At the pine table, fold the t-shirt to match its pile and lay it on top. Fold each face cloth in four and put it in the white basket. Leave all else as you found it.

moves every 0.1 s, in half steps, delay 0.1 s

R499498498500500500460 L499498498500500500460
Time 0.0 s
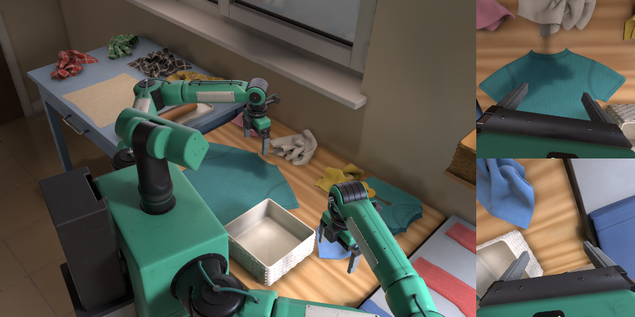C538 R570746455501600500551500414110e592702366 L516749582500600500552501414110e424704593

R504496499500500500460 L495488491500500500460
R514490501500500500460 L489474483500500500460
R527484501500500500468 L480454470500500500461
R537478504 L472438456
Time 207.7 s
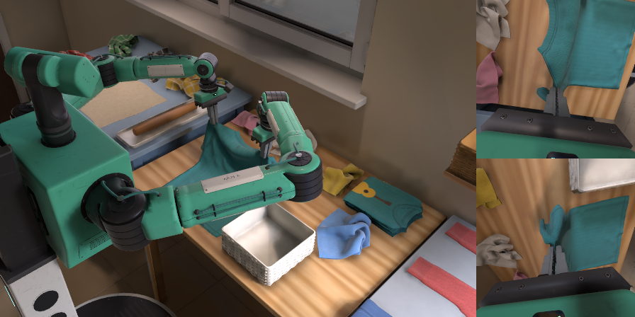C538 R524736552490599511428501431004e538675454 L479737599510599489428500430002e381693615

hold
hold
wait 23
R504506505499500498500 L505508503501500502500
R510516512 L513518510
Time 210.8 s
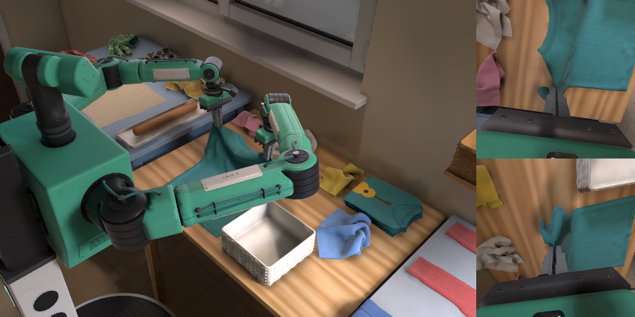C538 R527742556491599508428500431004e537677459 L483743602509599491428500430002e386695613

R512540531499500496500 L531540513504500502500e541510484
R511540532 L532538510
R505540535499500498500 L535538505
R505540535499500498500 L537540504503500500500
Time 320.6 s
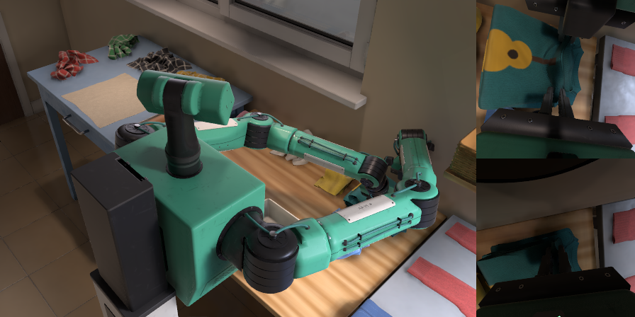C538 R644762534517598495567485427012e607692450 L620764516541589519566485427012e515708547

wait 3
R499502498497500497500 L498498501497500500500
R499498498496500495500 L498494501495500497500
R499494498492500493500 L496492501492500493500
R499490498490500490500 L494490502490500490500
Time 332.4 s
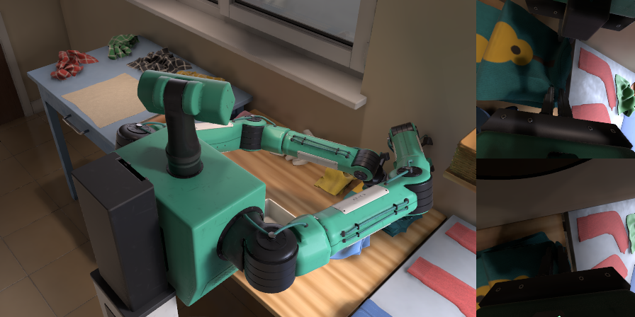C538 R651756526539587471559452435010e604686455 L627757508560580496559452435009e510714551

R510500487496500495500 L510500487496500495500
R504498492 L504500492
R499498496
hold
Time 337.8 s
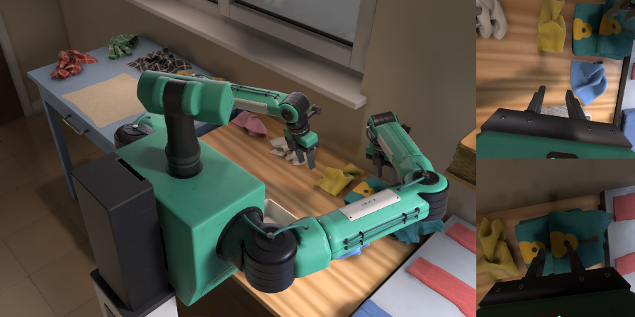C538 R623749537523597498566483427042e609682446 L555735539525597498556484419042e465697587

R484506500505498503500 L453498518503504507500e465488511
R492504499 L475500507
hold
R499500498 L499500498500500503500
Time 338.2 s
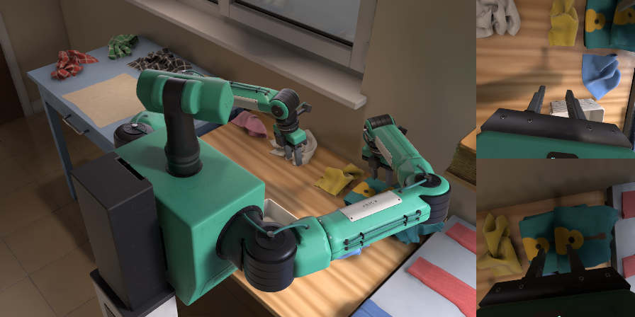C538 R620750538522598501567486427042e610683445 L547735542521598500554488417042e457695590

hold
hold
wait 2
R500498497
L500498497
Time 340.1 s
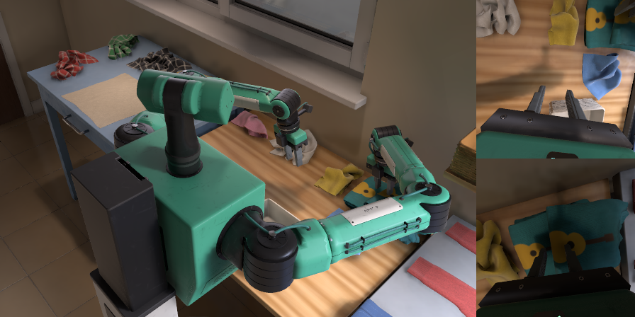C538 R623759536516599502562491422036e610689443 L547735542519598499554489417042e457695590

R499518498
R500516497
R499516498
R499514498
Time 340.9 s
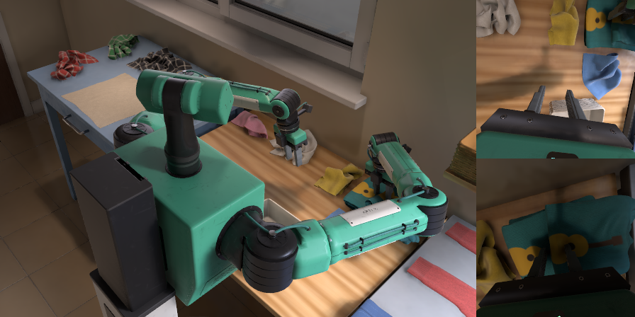C538 R623765536517599502562491422037e610692444 L547735542520598500554489417042e457695590

hold
R497510497501500502464
hold
hold
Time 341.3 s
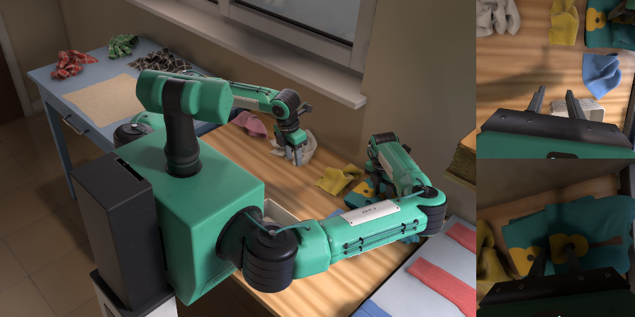C538 R623765536517599501562490422027e610692444 L547735542519598499554489417042e457695589

R497508500
hold
hold
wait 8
R497502497499500498500
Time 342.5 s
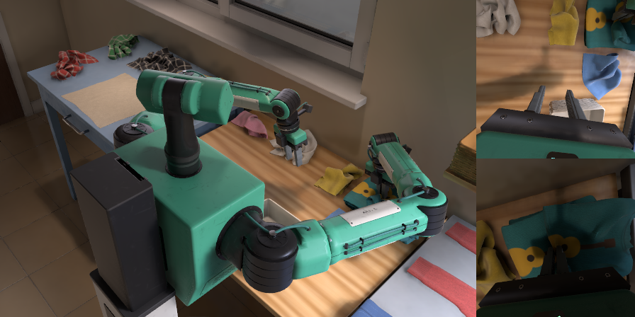C538 R623765536517599502562491422005e610692444 L547735542519598499554489417042e457695589

R496498498496500498500
R494492499493500495500
R493484501492500493500
R491480502491500492500 L499498498
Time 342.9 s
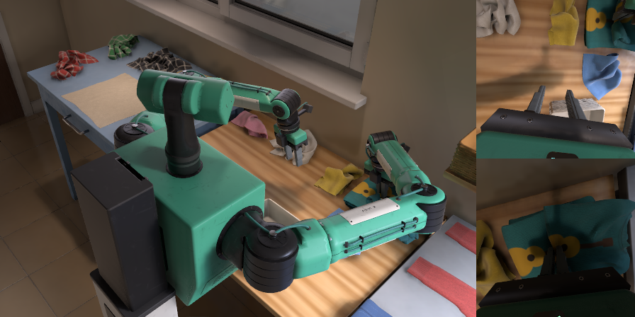C538 R623764536520598499561487422005e609691445 L547735542519598499554489417042e457695590

R491480505489500493500
R489486506489498493500
R488488507491498492500
R483490511490496490500
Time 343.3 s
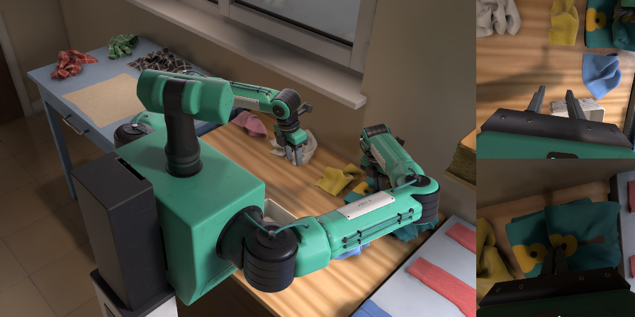C538 R621761537524597492561478424005e607689450 L547735542519598499554489417042e457695589

R480490514490494490500
R477492516490494490500
R477492516490494490500
R477494516491496492500
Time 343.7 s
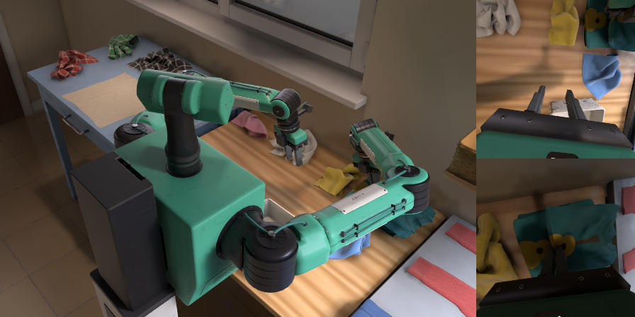C538 R617760541531594486562469428005e603687457 L547735542519598499554489417042e458695589

R477496516491496492500
R480498514493496495500
R482500512496496495500
R485504510497496497500
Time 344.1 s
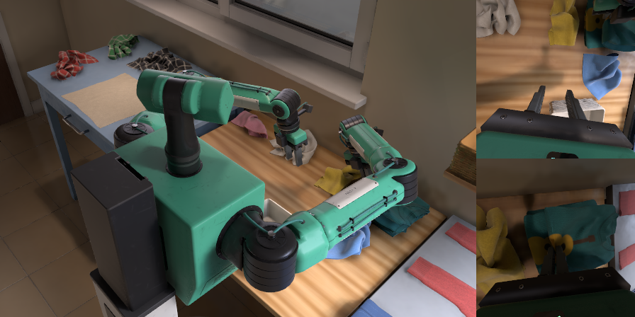C538 R613759544536592481563462432005e598687464 L547735542519598499554489417042e458695589

R485504510497498497500
R484506513497498497500
R486506511497496497500
R488506507
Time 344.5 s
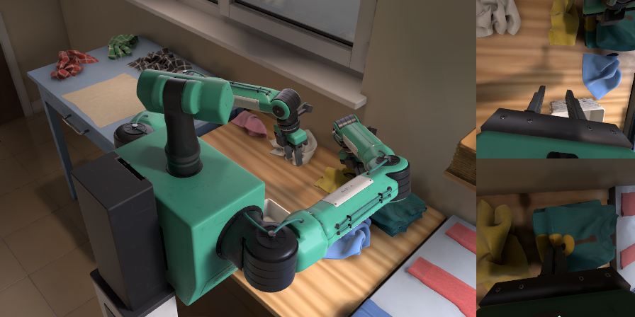C538 R610761547538590480563459434005e595688467 L547735542519598499554489417042e457695589

R491504505499498498500
hold
hold
hold
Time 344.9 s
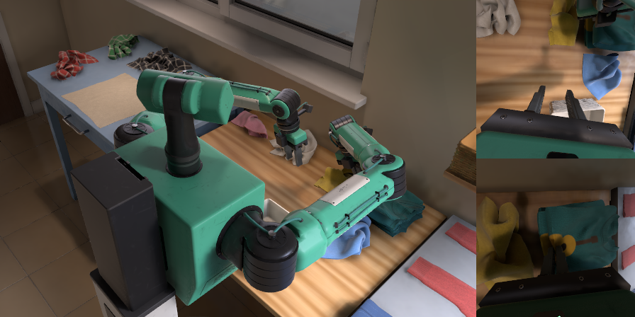C538 R609762548539590480563458435005e593689470 L547735542519598499554489417042e457695589

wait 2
R496498501
R494500502499500498500
R489502506
R488502507499500498500
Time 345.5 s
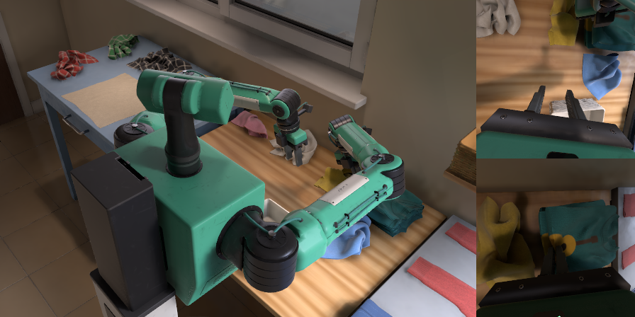C538 R608762549539590479563457435005e593689470 L547735542519598499554489417042e457695590

R487502506499500498500
R487502506497500497500
R486502509
R486502509499500498500
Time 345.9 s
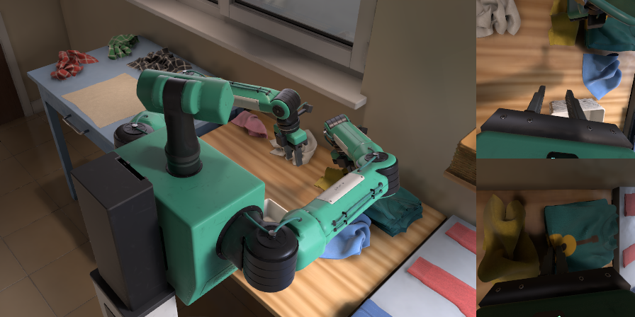C538 R605763551541589478563456436005e590690473 L547735542519598499554489417042e457695589

R491502505499500498500
R491500502
hold
R499498498
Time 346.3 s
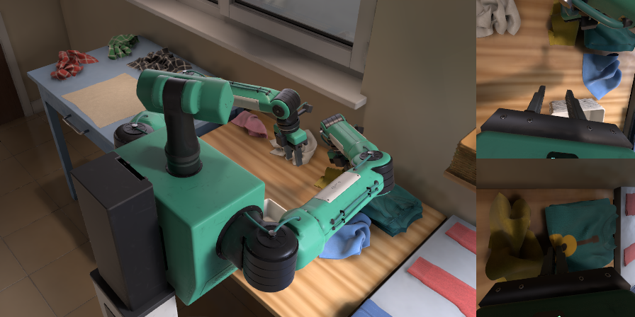C538 R603763553541588478562455436005e587690475 L547735542519598499554489417042e457695589

hold
hold
R500498497500500500525
hold
hold
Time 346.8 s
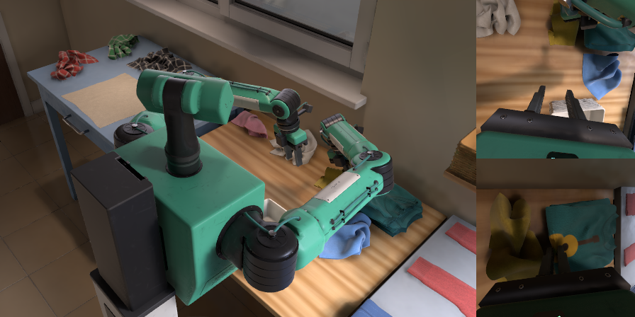C538 R603763553541588478562455436020e587690475 L547735542519598499554489417042e457695589

hold
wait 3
R494496502
R489492506501500502500
R486486509503500503500
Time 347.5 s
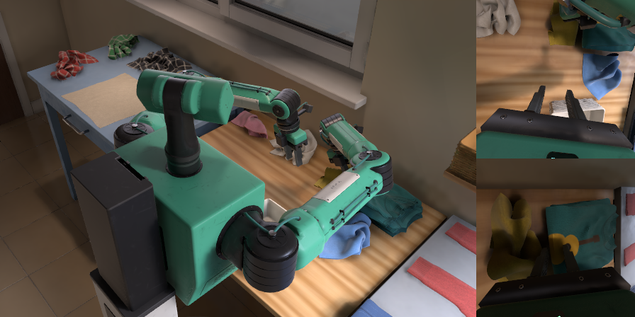C538 R603763553541588478562455436030e587690476 L547735542519598499554489417042e457695590

R488480510504500502500
R489474509504500502500
R491470505503500503500
R496468501503500503500
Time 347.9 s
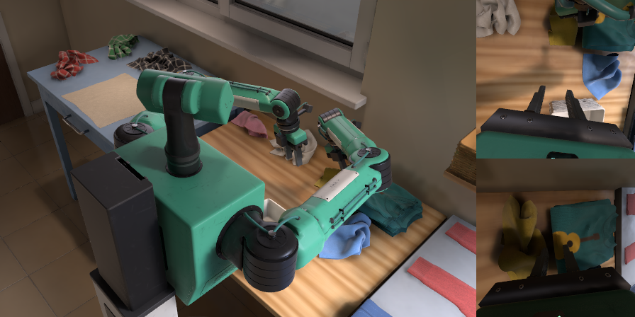C538 R600759556540590479563457435030e586689477 L547735542519598499554489417042e457695589

R499466498505500503500
R501464494509500511500
R503460487512502518500
R506454479516502520500
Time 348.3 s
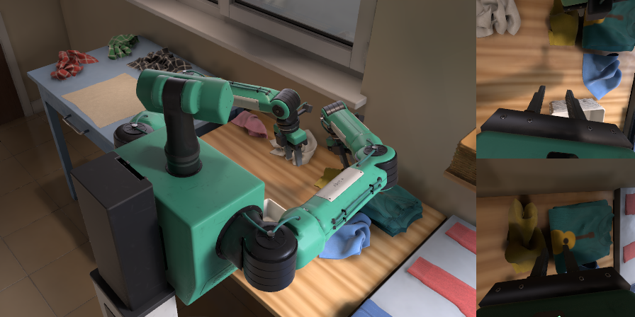C538 R600752556534592484565464433030e589685474 L547735543520598499554489417042e457695589

R509450472516502520500
R511446463515502521500
R513444459515500521500
R512452464512500518500
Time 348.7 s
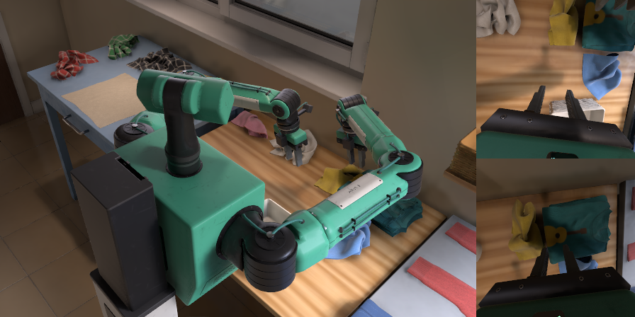C538 R602742550520598494568482429030e599681462 L547735542520598499554489417042e457695590

R510464471509500514500
R505480483
hold
R497498500500500500500
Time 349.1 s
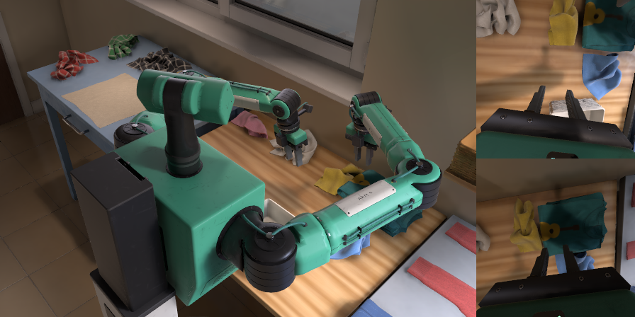C538 R604736545512599500570491429030e605678452 L547735542519598499554489417042e457695590

hold
B500501500
B498507500
B494519500
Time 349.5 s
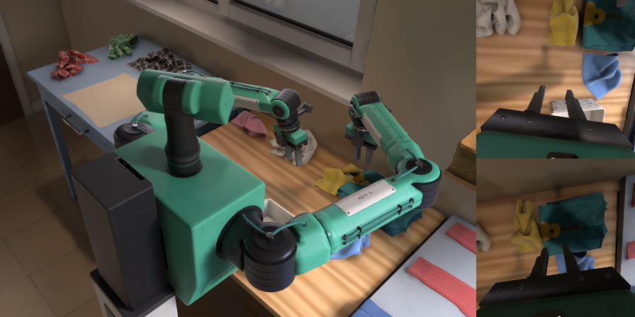C538 R604736545512599500570491429030e605678453 L547735542519598499554489417042e457695590

B490533501
B487544502
B484553502
B482558502
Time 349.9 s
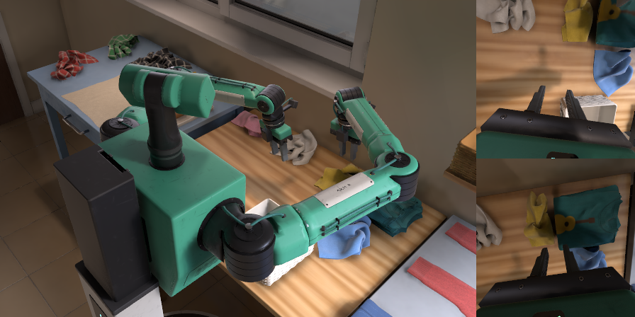C538 R590736553512599500570491429030e594678459 L533735550519598500555489417042e446695596

B481561502
B482559502
B484553502
B487544502
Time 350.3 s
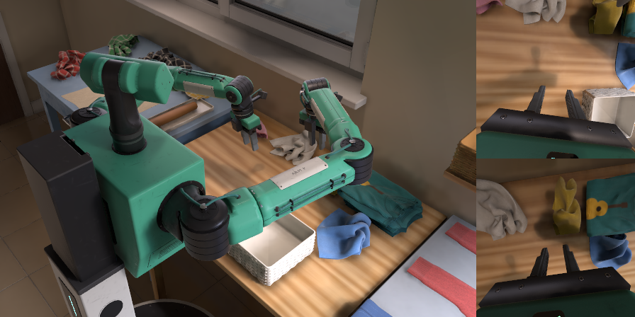C538 R566736567513599500570491429030e572678473 L510735564520598500555489417042e423695608

B490533501
B494521501
hold
hold
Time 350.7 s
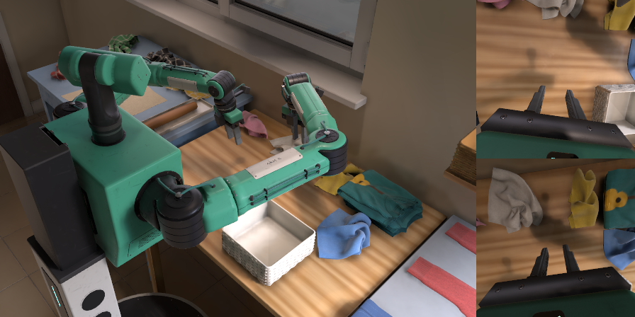C538 R555736574513599500571491430030e558678480 L498735570520598500555488418042e409695616

hold
hold
hold
hold
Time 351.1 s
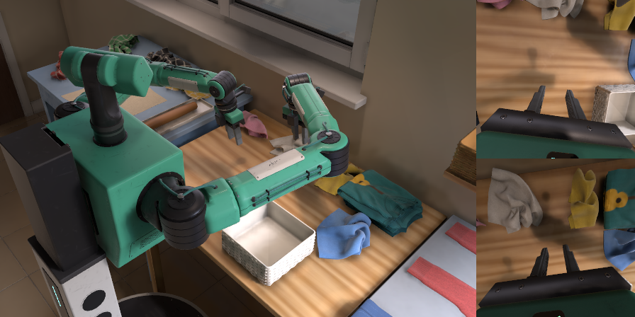C538 R555736573512599500571491430030e558678481 L499735570519598500555489418042e409695616

hold
hold
R500502497 L500502497
R499512498e498518504 L499512498e500518500
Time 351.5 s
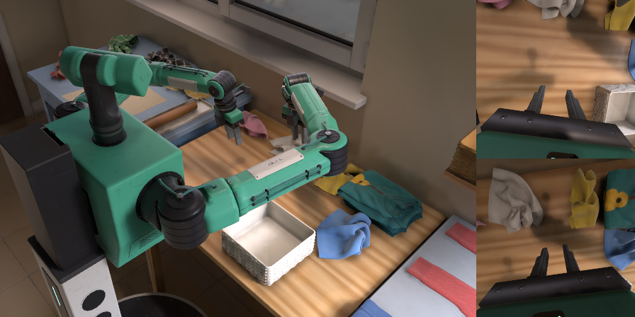C538 R555736574512599500571491430030e558678481 L499735570519598500555489418042e408695616

R499528498e498532504 L499530498e502532499
R499542498e498542504 L499542498e500540500
R499544498e498544504 L499544498e500542500
R497540497e498544504 L499538498e501540502
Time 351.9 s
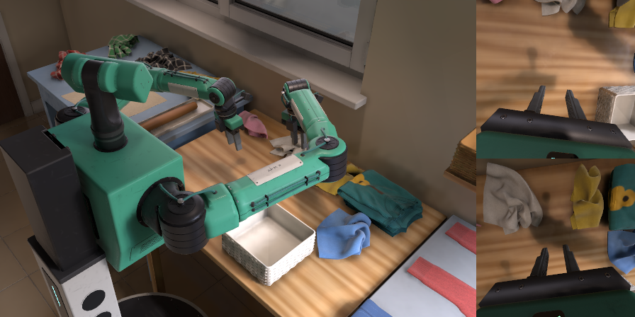C538 R555743574512599500571491430030e558683481 L499743570519598500555489418042e408700616

R497538497e498544504 L499536498e503542500
R500532497e498542504 L499532498e503542500
R500518497e498530504 L499518498e503530500
L500504497e504510499
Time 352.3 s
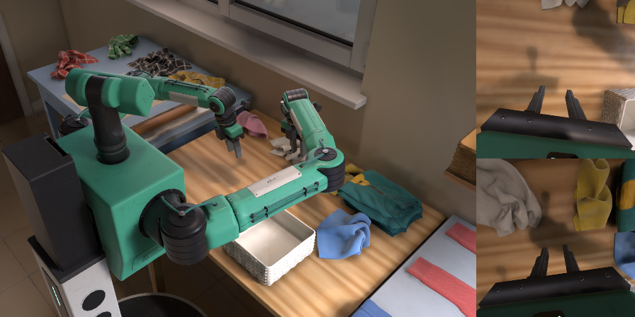C538 R555751574512599500571491430030e558692481 L498750570519598500555489418042e408708616

hold
hold
hold
R506496482501506502504 L500498500500502500492
